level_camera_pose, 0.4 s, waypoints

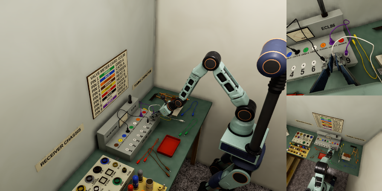R 66 1119 1375, -62 70 34, 47 0 88, 11. Base. Camera 1226, 0 56 83, 100 0 0
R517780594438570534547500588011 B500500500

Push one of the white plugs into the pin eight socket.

R517783594438571533547500588000
